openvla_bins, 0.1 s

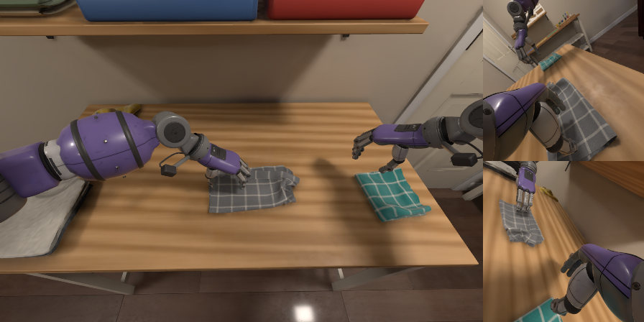R 342 1 528, -1 61 79, -71 -56 42, 54, tips 15 12 124, 21 82 125, 4 82 125, -12 82 121. L -39 64 553, 2 62 78, -100 2 1, 61, tips 15 -9 125, 21 -85 126, 4 -85 125, -12 -86 122. Base. Head 0 52. Camera 1316, 0 -62 -78

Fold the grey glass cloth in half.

128 128 128 128 128 128 143 128 128 128 128 128 128 128 128 128 128 128 128 133 128 128 128 128 128 207 128 128 128 128 128 128 128 128 128 128 128 128 128 128 128 128 128
